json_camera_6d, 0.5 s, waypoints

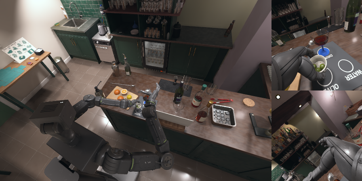R 94 -24 897, -41 -62 66, 90 -39 19, 81, tips 13 -23 96, 17 101 97, 3 102 98, -11 102 95, -23 96 79. L 25 154 1231, 47 64 60, -32 76 -56, 46, tips 14 -10 104, 20 -69 105, 5 -69 106, -9 -36 47, -18 -35 43. Base. Camera 1141, -10 -61 -79
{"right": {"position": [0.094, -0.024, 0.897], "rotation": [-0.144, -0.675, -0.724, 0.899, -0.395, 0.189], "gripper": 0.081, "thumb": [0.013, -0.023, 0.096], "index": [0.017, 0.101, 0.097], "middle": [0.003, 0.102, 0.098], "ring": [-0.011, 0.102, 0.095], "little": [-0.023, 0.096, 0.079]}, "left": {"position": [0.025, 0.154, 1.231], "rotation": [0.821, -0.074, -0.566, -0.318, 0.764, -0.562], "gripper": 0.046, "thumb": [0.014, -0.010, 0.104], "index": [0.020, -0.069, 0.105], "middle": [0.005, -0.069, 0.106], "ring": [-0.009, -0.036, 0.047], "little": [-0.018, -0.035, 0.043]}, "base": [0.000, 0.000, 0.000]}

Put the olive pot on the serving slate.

{"right": {"position": [0.094, -0.024, 0.897], "rotation": [-0.144, -0.675, -0.724, 0.899, -0.395, 0.190], "gripper": 0.081, "thumb": [0.013, -0.024, 0.096], "index": [0.017, 0.102, 0.096], "middle": [0.003, 0.102, 0.098], "ring": [-0.011, 0.102, 0.095], "little": [-0.024, 0.098, 0.076]}, "left": {"position": [0.032, 0.184, 1.253], "rotation": [0.821, -0.075, -0.566, -0.318, 0.764, -0.562], "gripper": 0.031, "thumb": [0.015, -0.023, 0.103], "index": [0.020, -0.062, 0.105], "middle": [0.005, -0.064, 0.105], "ring": [-0.009, -0.036, 0.047], "little": [-0.018, -0.035, 0.043]}, "base": [0.000, 0.000, 0.000]}
